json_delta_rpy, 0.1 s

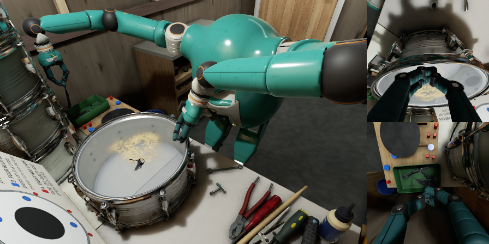R 478 -598 969, 0 2 -100, 100 5 0, 0, tips 0 -2 145, 12 2 146, -12 2 147. L 389 25 914, 34 -28 -90, 74 67 7, 0, tips 0 -5 140, 12 9 138, -12 -1 146. Base. Camera 718 377 1378, -55 -54 -64, -65 75 -7

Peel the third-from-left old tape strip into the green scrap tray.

{"right": {"position": {"x": 0.1, "y": -5.1, "z": -1.6}}}
